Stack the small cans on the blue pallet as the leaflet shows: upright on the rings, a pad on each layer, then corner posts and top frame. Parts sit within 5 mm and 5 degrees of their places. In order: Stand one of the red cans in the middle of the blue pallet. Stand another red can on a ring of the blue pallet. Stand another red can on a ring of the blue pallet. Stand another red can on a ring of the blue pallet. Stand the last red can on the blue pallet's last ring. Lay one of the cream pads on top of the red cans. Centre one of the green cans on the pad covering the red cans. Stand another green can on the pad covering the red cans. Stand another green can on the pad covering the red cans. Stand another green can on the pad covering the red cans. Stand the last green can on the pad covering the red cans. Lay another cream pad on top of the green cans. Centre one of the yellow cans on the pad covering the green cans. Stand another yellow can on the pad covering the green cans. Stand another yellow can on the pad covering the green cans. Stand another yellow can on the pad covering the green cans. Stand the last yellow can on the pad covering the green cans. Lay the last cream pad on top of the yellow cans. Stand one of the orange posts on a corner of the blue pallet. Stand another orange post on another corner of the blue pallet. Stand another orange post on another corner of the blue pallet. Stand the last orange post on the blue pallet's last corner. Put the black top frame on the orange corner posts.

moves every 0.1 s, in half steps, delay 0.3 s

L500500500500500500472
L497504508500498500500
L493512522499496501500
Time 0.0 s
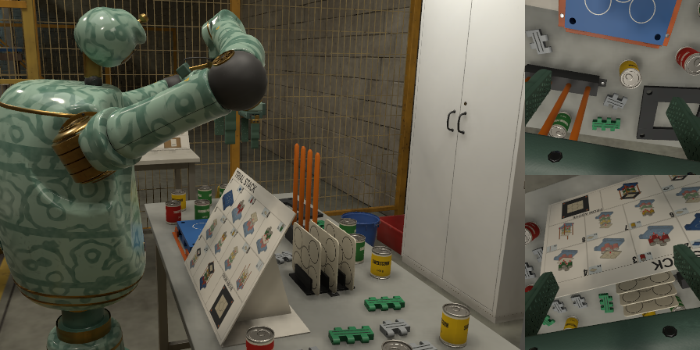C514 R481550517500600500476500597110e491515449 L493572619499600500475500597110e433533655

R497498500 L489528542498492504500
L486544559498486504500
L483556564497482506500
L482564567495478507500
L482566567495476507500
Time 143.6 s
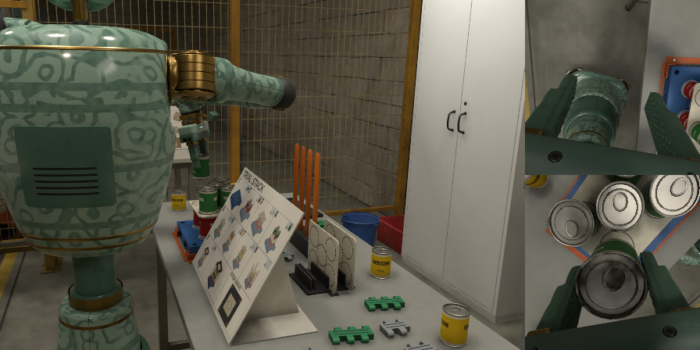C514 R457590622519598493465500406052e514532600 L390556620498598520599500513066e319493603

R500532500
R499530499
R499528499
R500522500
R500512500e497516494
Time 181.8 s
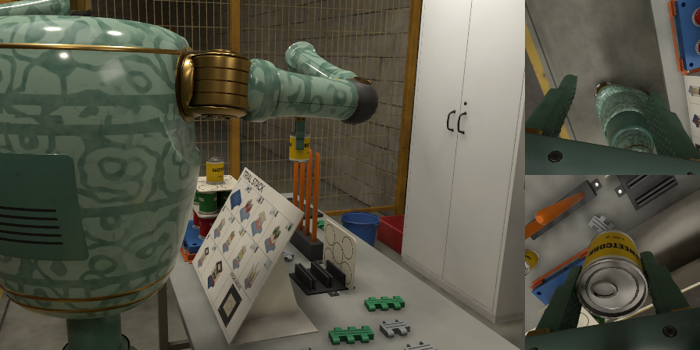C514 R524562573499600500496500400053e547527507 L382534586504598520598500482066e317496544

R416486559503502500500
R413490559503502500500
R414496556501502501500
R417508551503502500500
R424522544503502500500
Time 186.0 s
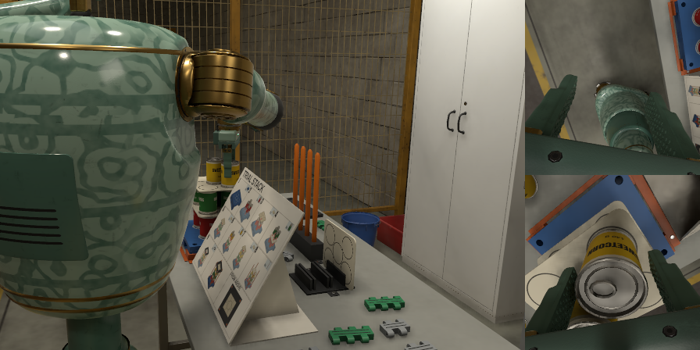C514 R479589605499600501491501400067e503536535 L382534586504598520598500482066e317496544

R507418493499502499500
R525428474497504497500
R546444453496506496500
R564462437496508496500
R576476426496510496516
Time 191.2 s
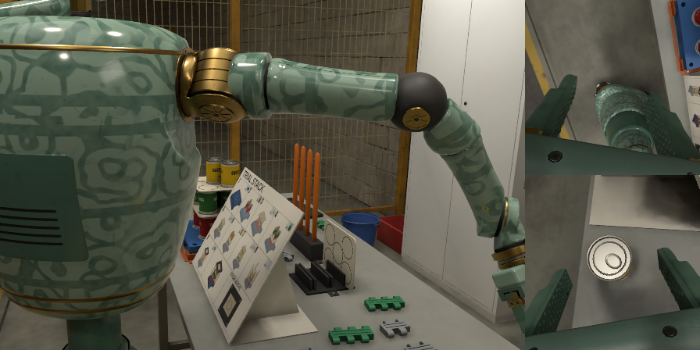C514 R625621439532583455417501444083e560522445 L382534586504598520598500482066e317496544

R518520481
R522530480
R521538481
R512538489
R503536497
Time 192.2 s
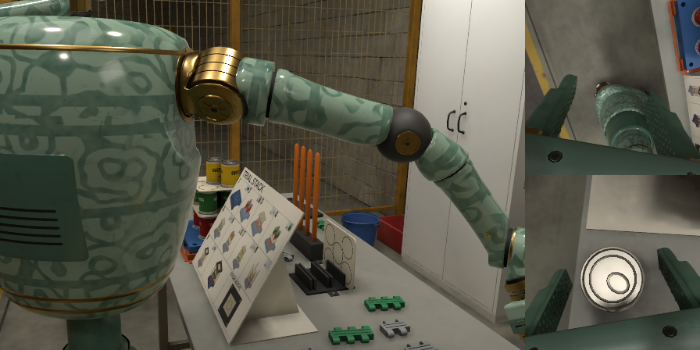C514 R630634435532584456417502444083e560537456 L382534586504598520598500482066e317496544

hold
hold
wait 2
R501498499
hold
hold
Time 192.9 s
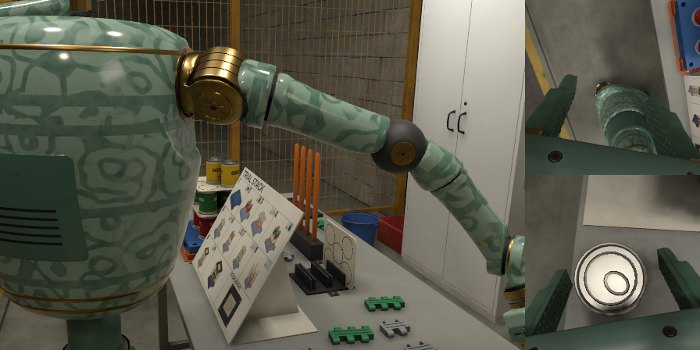C514 R630637435533583456417502444083e558542458 L382534586504598520598500482066e317496544

hold
R500498500500500500460
R500498500500500500460
R500500500500500500460
hold
hold
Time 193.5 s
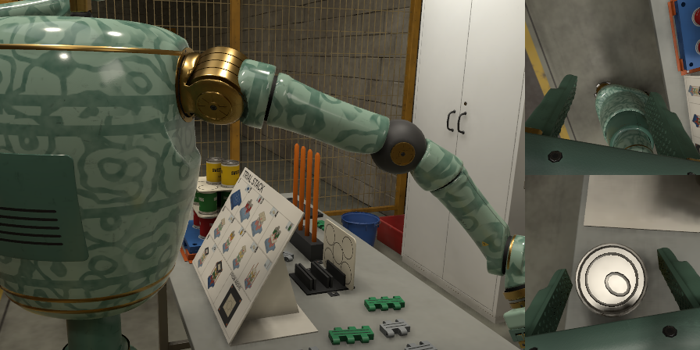C514 R630637435533583456417502444081e558542458 L382534586504598520598500482066e317496544

hold
R499488499
R499464499
R500434497
R499404499
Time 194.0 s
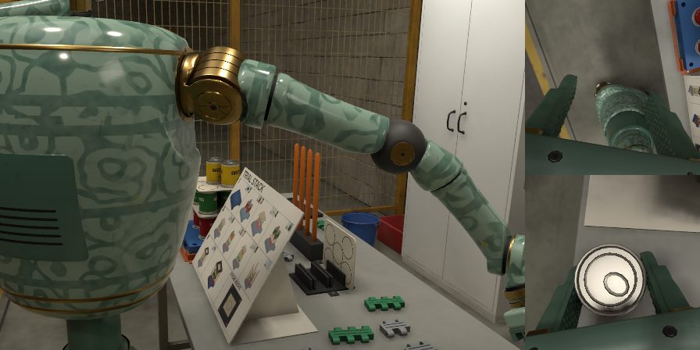C514 R630637435533584456417502444053e558542458 L382534586504598520598500482066e317496544

R492398510
R487412530
R479430557
R470438581499498501500
R461442594499492501500
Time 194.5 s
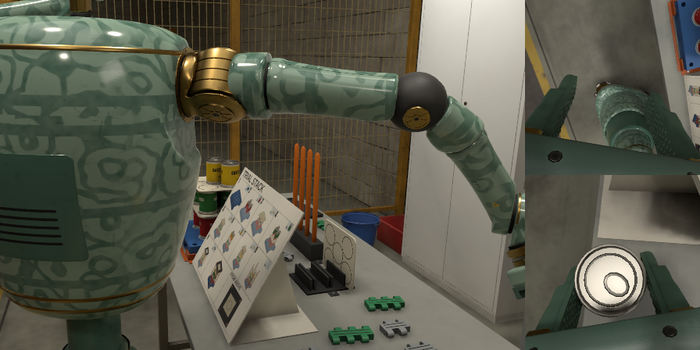C514 R629615436533584456418502444053e560522445 L382534586504598520598500482066e317496544

R457446596500484500500
R455450597500478500500
R451452598500476500500
R448452598499474501500
R447454596499472501500
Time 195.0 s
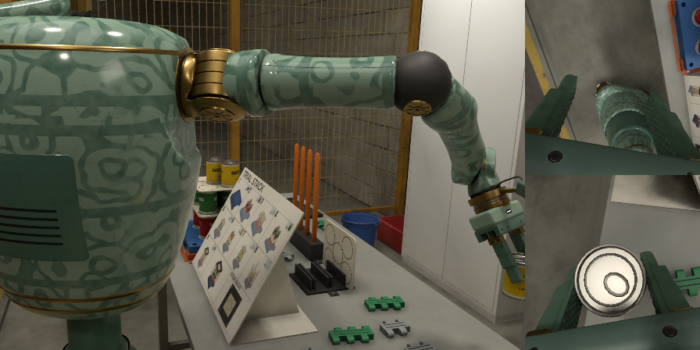C514 R619599459536584459423502436053e558515437 L382534586504598520598500482066e317496544

R444456596501472501500
R441456596501470501500
R438456596499468501500
R437458595499468501500
R434458594500468500500
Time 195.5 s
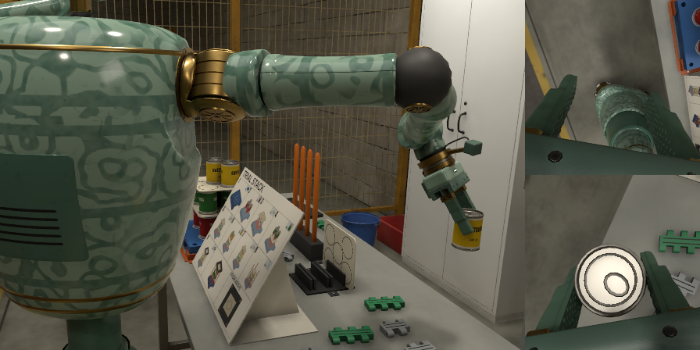C514 R604586486546584470442502419053e558514438 L383534586504598520598500482066e317496544

R432458591500468500500
R430458590500468500500
R429460588499466501500
R428462587499466501500
R425462587500466500500
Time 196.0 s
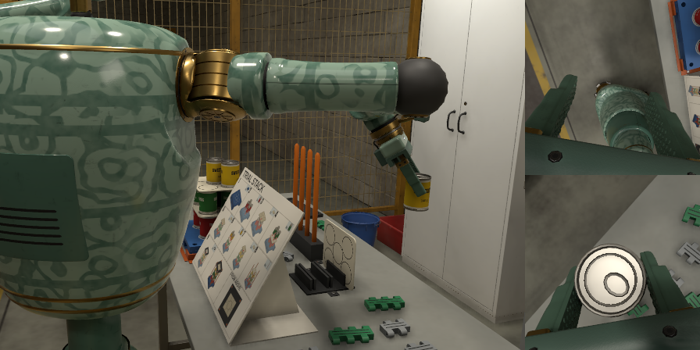C514 R586574512553583485469502405053e561517447 L382534586504598520598500482066e317496544

R423460585500466500500e501510572
R422462584501468501500e496502576
R419464581501468501500
R417466581500466500500
R415464579501466499500
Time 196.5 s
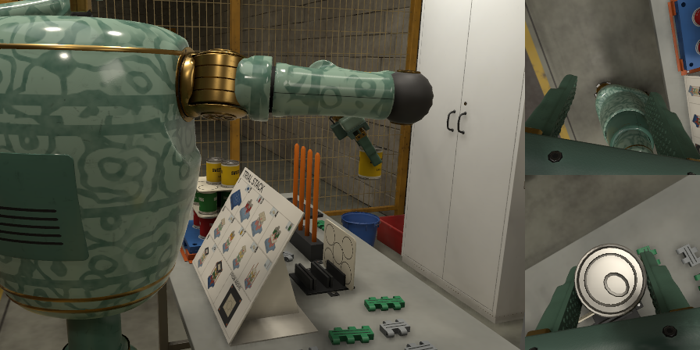C514 R565563536555583502502501400053e562522465 L383534586504598520598500482066e317496544

R413466576501468499500
R411468575500468500500
R407470573500468500500e465480580
R407472570501470501500e461474576
R406472569501470501500e457480571
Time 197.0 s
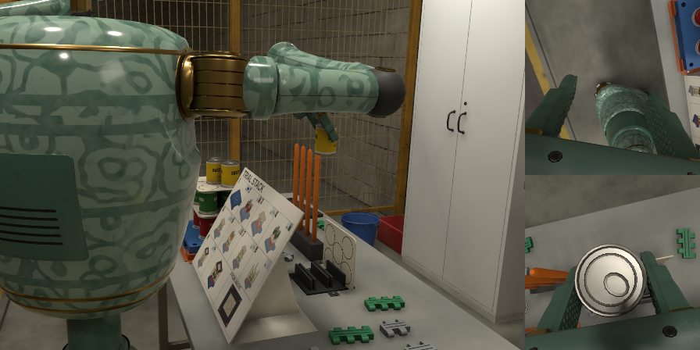C514 R541554558552583519533501406053e557522488 L382534586504598520598500482066e317496544

R405476567501470501500e447494575
R400480566501472501500
R398486563500474500500
R396486561503476500500
R396492558503480500500
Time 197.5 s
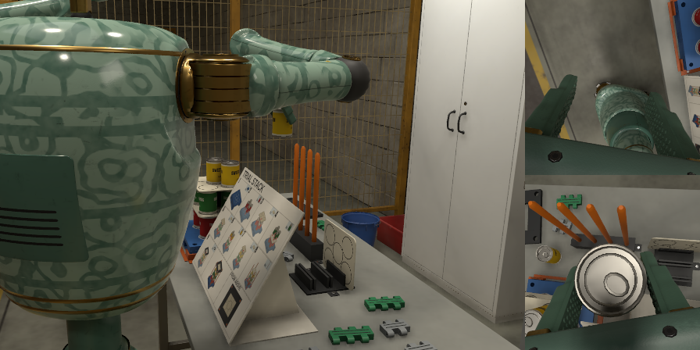C514 R514547577544584533558501419053e545517510 L382534586504598520598500482066e317497544

R395500554501484501500e415518558
R396514549501490501500e414520551
R397530544e409522545
R410548538
R429566529
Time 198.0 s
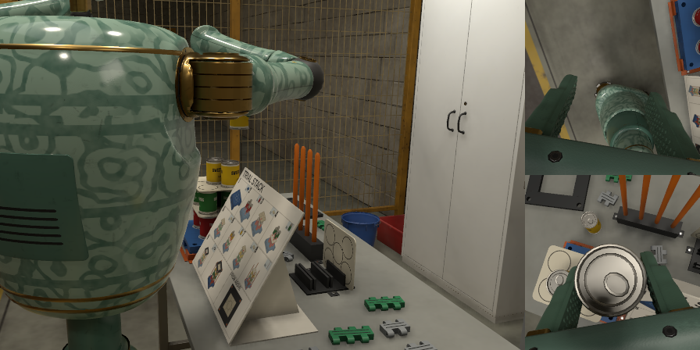C514 R485545593537584540573501431053e524518529 L382533586504598520598500482066e317496544

R454574515
R480560505
R497538500
R501516499
hold
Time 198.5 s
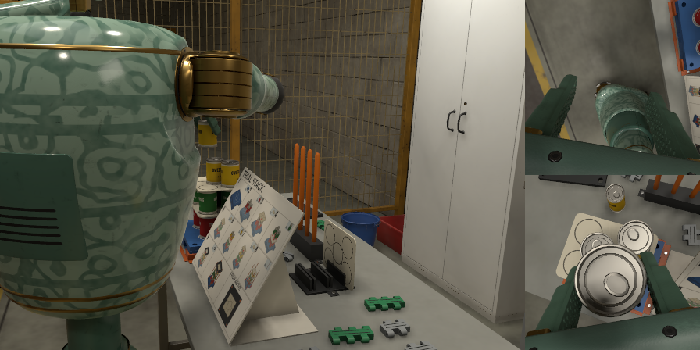C514 R465560601537583541573501432053e503527537 L382534586504598520598500482066e317496544

hold
R501514499
R501530499
R501548499
R501560499
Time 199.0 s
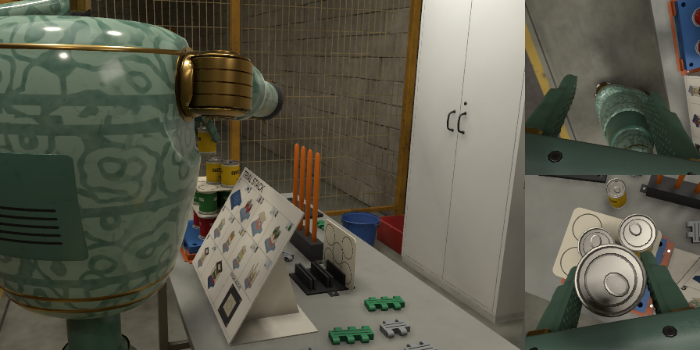C514 R465564602537583541573501432053e502530536 L382534586504598520598500482066e317496544

R500556497
R500546497
R500536497
R499532499
R499530499
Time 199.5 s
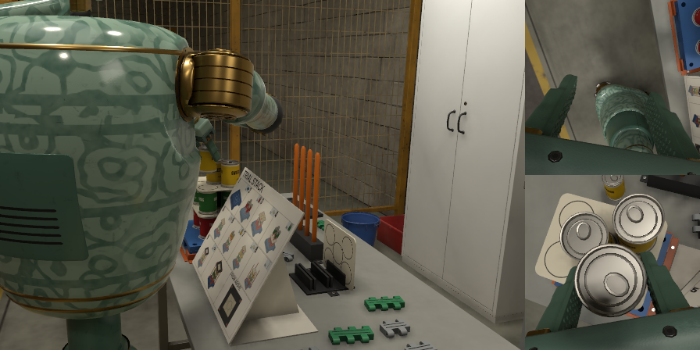C514 R466578602537583541573501432053e502538535 L382534586504598520598500482066e317496544

R499530499
R500522500
R501514499
R500506497
hold
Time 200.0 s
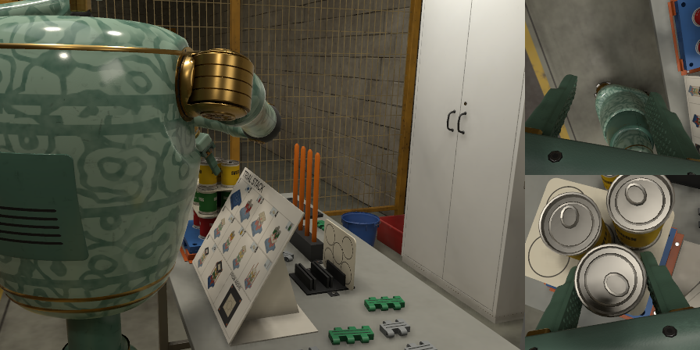C514 R466588602537583541573501432053e502543533 L382534586504598520598500482066e317496544

hold
R500498500500500500500
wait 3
R500500497500500500514
hold
hold
